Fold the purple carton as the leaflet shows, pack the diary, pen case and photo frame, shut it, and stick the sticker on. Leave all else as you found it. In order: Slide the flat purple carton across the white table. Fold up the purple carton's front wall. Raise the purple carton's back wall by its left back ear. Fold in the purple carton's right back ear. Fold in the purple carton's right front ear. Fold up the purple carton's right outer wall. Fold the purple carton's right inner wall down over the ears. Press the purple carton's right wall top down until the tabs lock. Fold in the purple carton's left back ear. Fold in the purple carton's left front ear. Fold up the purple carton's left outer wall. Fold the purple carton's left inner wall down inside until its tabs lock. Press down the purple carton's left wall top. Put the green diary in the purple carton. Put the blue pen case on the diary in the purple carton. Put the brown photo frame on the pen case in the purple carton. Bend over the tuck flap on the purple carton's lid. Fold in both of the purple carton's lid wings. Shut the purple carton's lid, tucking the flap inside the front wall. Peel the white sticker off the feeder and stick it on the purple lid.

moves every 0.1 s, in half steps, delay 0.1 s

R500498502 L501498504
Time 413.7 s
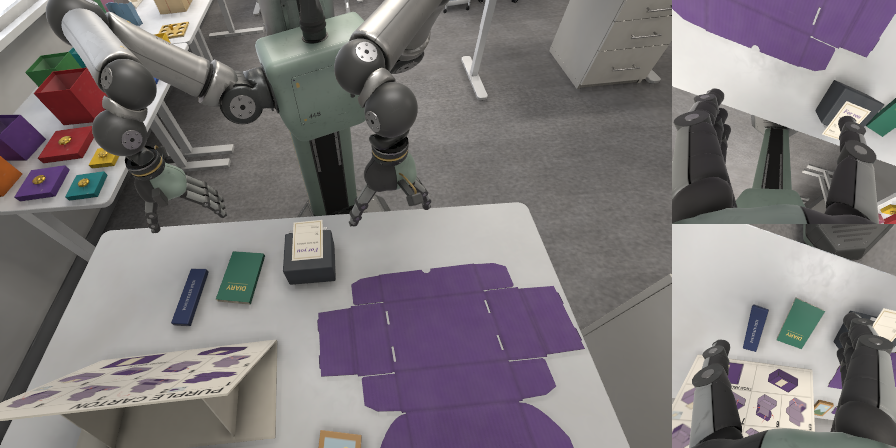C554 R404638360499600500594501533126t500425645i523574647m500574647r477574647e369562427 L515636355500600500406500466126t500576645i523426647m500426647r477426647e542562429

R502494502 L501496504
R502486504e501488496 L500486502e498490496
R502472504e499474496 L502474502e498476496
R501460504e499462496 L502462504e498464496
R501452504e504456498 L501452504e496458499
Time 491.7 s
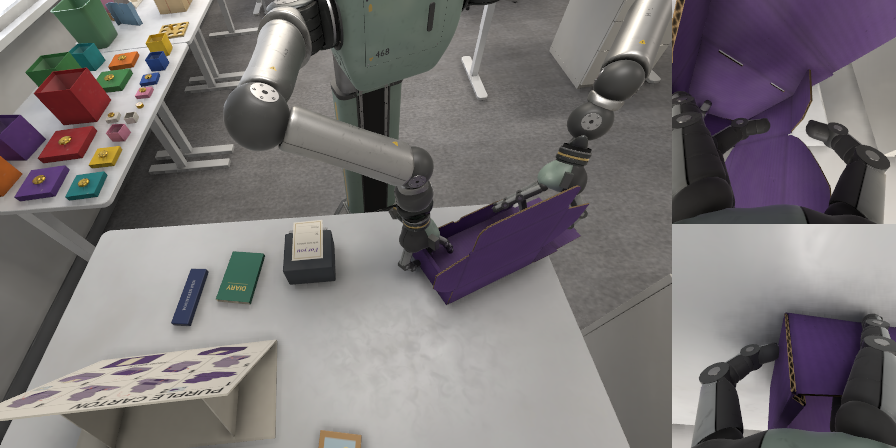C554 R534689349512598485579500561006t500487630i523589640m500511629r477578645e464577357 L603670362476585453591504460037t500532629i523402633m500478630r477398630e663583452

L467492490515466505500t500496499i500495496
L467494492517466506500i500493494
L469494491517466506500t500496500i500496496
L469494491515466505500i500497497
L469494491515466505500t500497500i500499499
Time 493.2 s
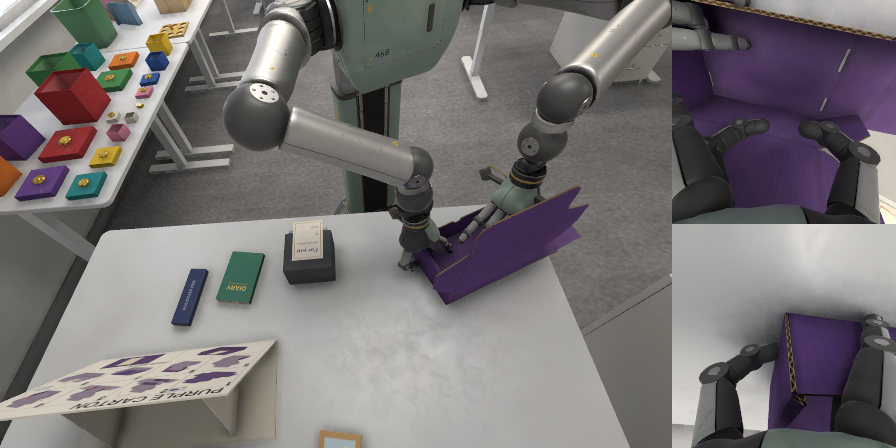C554 R534689349512598485579500561006t500487630i523589640m500511629r477578645e464577357 L578666353493598481586516548030t500525629i523397629m500477630r477398629e637578416

Rt500516488 L409504446513518500500e384480433
L408506443510520501500e384484445
L411514447506514513500
L417520447499506527500
L441518462495502526500
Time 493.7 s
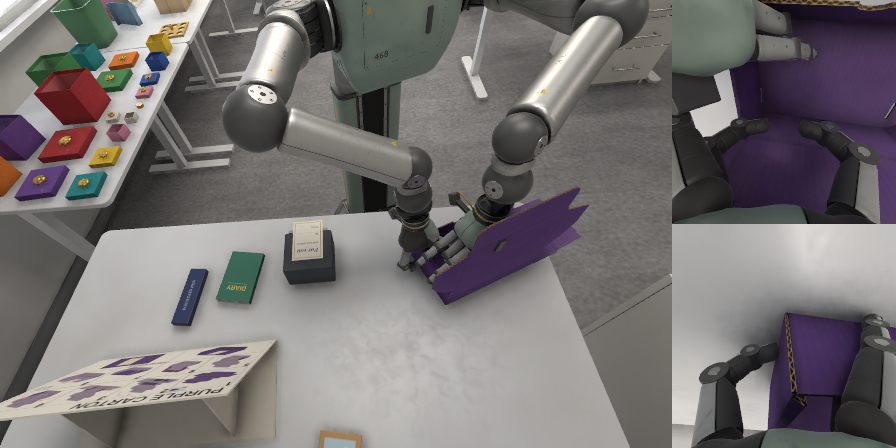C554 R534689349512598485580499561006t500487630i523589640m500511629r477578645e464577357 L553669339485598492591517537030t500525629i523397629m500477630r477398629e610577402

L478508486
L496500499
hold
hold
hold
hold
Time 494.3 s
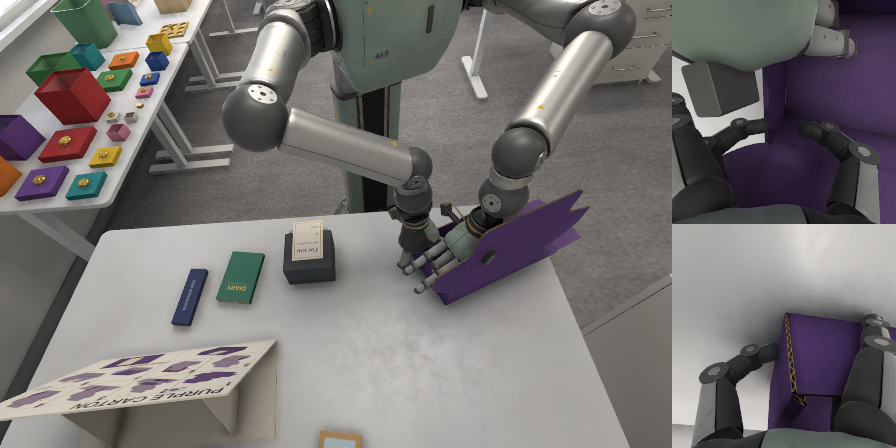C554 R534689349512598485580499560006t500487630i523589640m500511629r477578645e464577357 L548671335477597490590525537030t500525629i523397629m500477630r477398629e607582400

L503498503
hold
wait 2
Rt500514490m500482488r500499500 L503502499499498502500
Rt500512492m500485491 L502506494499496502500
Rt500510493m500488493 L501504496500496500500
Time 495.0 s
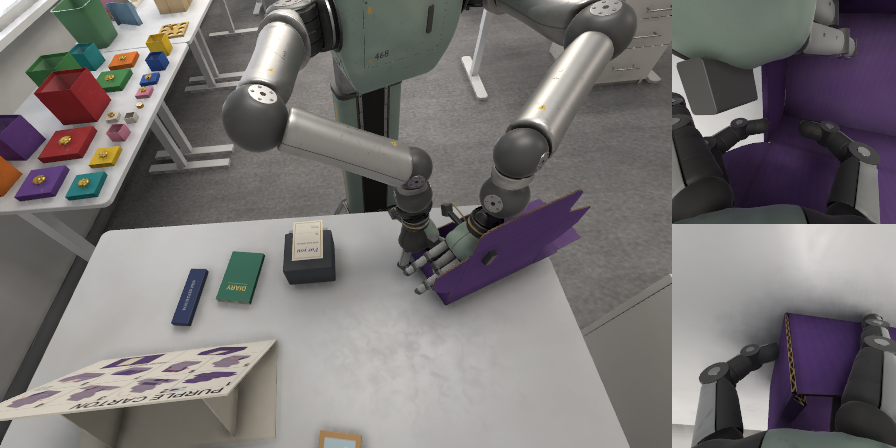C554 R534689349512598485580499560006t500487630i523589640m500511629r477577645e464577357 L548672335476597490589526537030t500525629i523397629m500477630r477398629e608582400

Rt500509494m500489494
Rt500508495m500491495
hold
Rt500507495m500492496
Rm500493496 L501500503
L501504503
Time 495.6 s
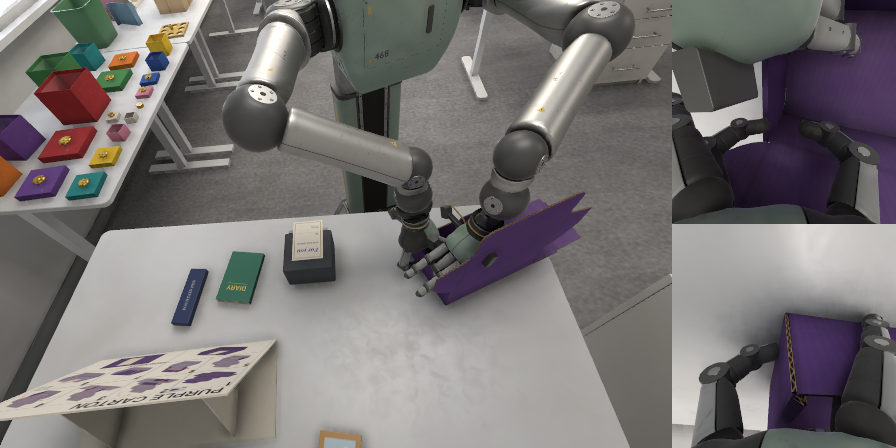C554 R534689349512598485580499561006t500487630i523589640m500511629r477577645e464577357 L548672334476597489589526539030t500525629i523397629m500477630r477398629e607583400

L501508503
Rt500506496 L499510502
L501514503
L503518503m500499502
L505522504
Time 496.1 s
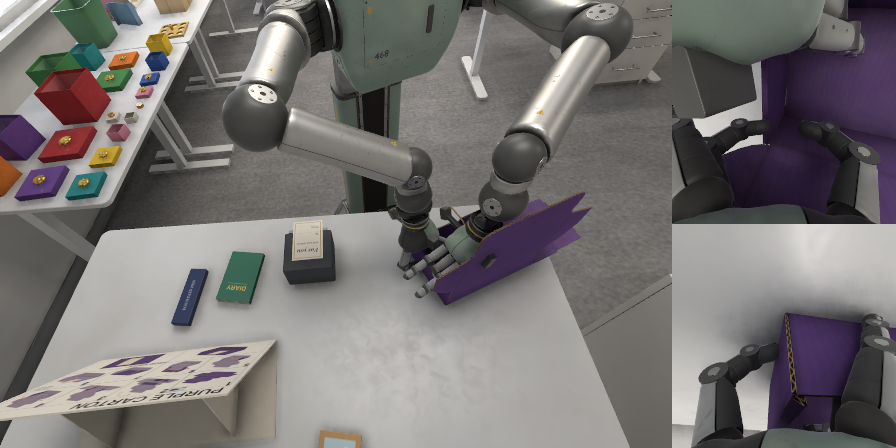C554 R534689349512598485579499561007t500487630i523589640m500511629r477577645e464577357 L548673334476596489588527538029t500525629i523397629m500478628r477398629e607584400

L507524505m500498505
R501500503 L507526505m500498506
L507526505m500498507
L506526506m500498508
Lm500498509
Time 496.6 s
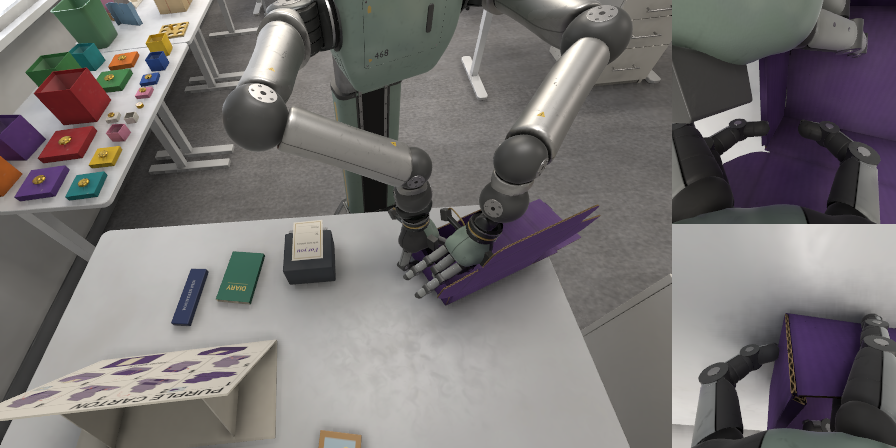C554 R534689349512598485580499561007t500487629i523589640m500511629r477577645e464577357 L548674334475596488588528538029t500524629i523397629m500477626r477398629e608585400

Lm500498510
hold
Lm500497511
Lm500496511
hold
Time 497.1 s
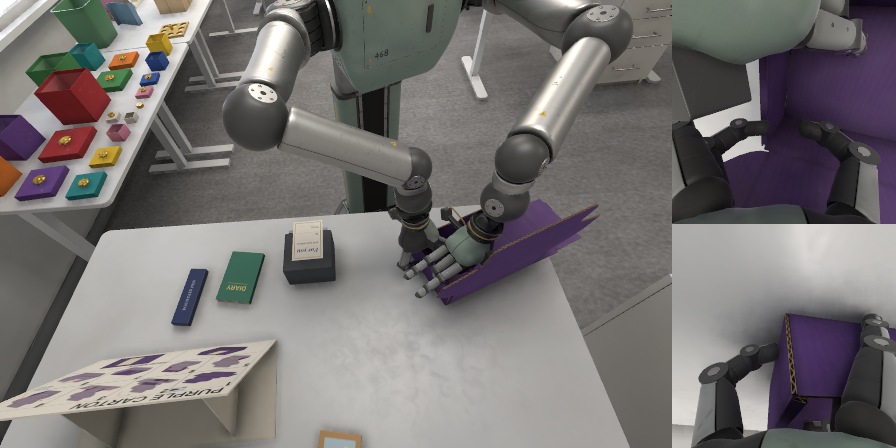C554 R534689349512598485580499561007t500487629i523589640m500511630r477577645e464577357 L548674334474596488588528538029t500524629i523397629m500478627r477398629e608585400

Rt500505497m500495497 Lm500495511
Rt500504498i500496502m500497498r500502499 Lm500494511
Rt500503498i500498501m500498498r500505498
R501502503i500499500m500499499r500508496
Rt500502499r500509495 Lm500493510
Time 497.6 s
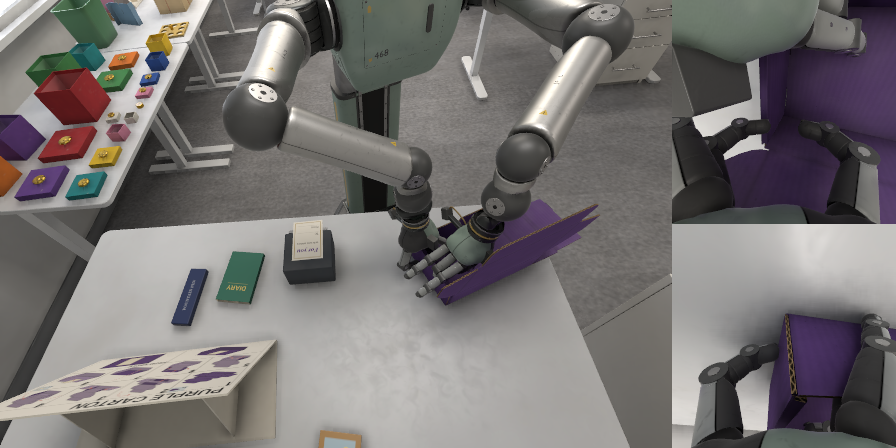C554 R534689349512598485580499561007t500487629i523589640m500511630r477579644e464577357 L548674334474596488588529538028t500524629i523397629m500478630r477398629e609584401

R501504503i500502499m500499500r500509495
Ri500504498r500508495
Ri500504497r500507496 Lm500492510
Ri500503497m500500499r500506496
Ri500504497r500505497
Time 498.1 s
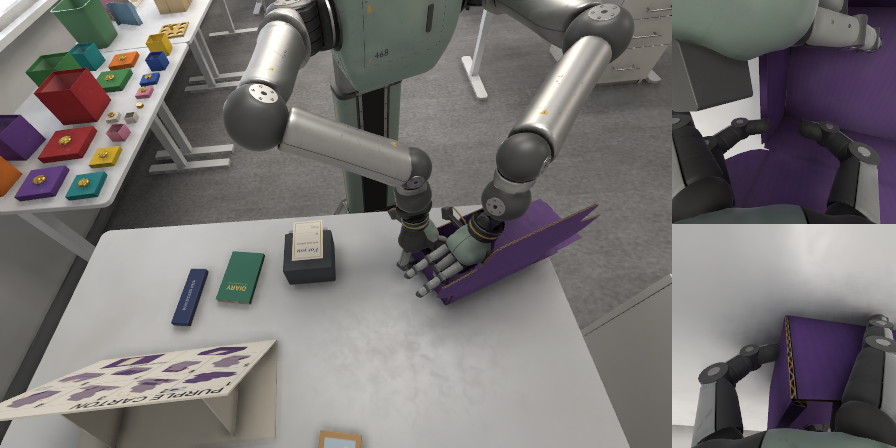C554 R534690349512598484580500560007t500487629i523593637m500512630r477592638e464578357 L548674334474596488588529538029t500524629i523397629m500478630r477398629e609584401

Rr500503497 Lm500492510
Rt500501500i500503498r500502498 L508518507t500503500m500488510
Rm500499501r500503498 L517490512502500494500t500506500m500484509
Ri500501499 L534474523498500493500t500507500m500483506
R504498501 L555474537495502492500m500487501
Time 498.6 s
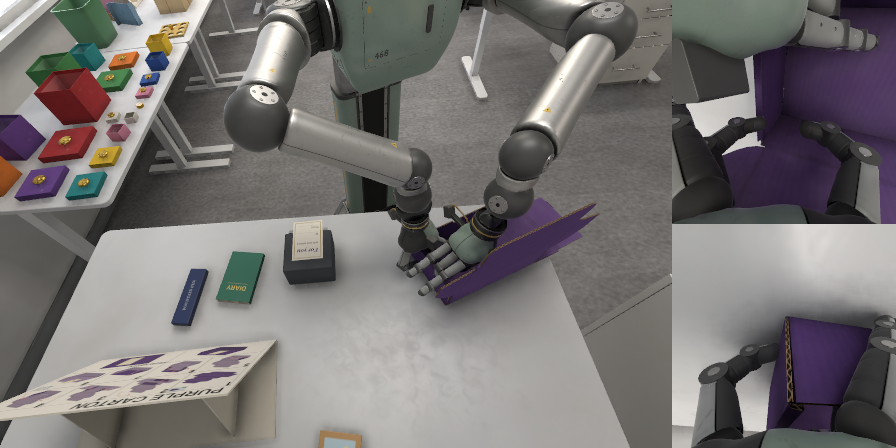C554 R534690349512598485580500560008t500487629i523597634m500512630r477595636e464578357 L551672335475596488588527538042t500527629i523397629m500467638r477398629e613582402

R501498504499500502500m500499500 L574482548492502493500m500500496
R499498508503502510500e530492498 L581488552492502493500m500508493
R499500510505502515500 L582492551492504493500m500509494
R499502510507502515500 L580492548489504494500m500506496
R497504509509504516500 L564496540493502495500
